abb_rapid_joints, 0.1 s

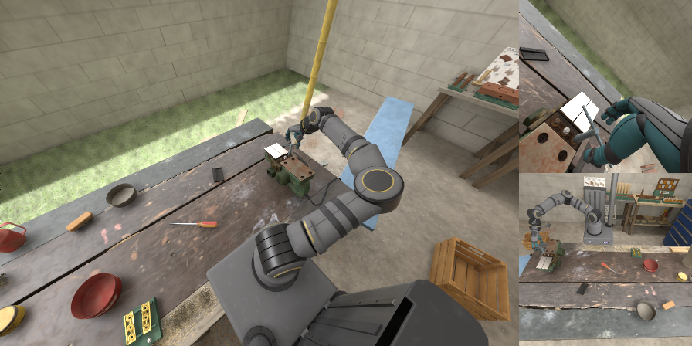R joints 112 63 85 92 -53 50 -20, 376 -383 1024, -2 -1 -100, 99 -13 -2, 52, tips 13 7 105, 20 72 106, 5 72 105. Torso joints 594. Base. Head -38 52. Camera -3 110 1560, 49 -39 -78, -62 -78 0
MoveAbsJ [112.4,63.4,84.6,91.9,-52.5,50.1,-20.3], vmax, fine, tool0;
g_MoveTo 52.4;
Set_thumb [12.8,6.6,104.8];
Set_index [19.5,71.7,105.9];
Set_middle [4.9,71.5,105.4];
Set_torso [593.9];
Set_base [0.0,0.0,0.0];
Set_head [-38.3,51.5];

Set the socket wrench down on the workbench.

MoveAbsJ [106.8,33.7,67.7,105.7,-60.6,33.0,40.8], vmax, fine, tool0;
Set_thumb [12.7,6.6,104.7];
Set_middle [4.9,71.6,105.5];
Set_base [0.1,0.0,0.0];
Set_head [-38.2,51.5];
